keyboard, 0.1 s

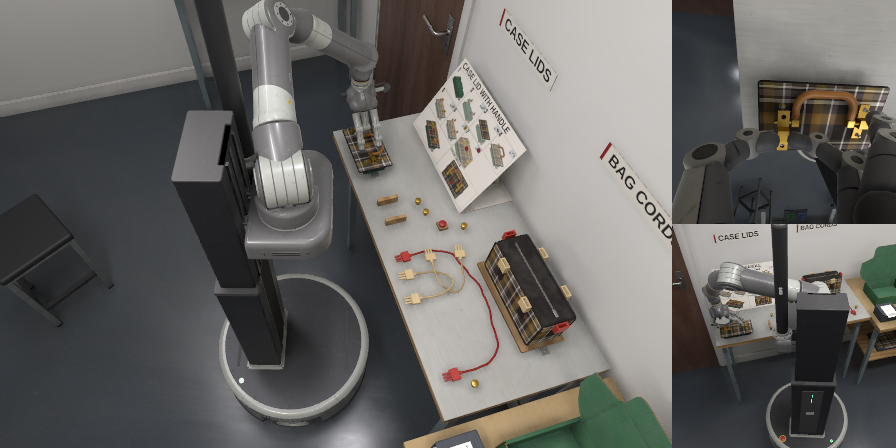R 76 1264 1228, 2 100 -7, 28 -7 -96, 9, tips 0 -18 158, 30 110 168, 0 14 161, -30 110 167. Base. Camera 2164, -1 84 54, 100 1 0

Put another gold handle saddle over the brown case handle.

> d1 f4 x9
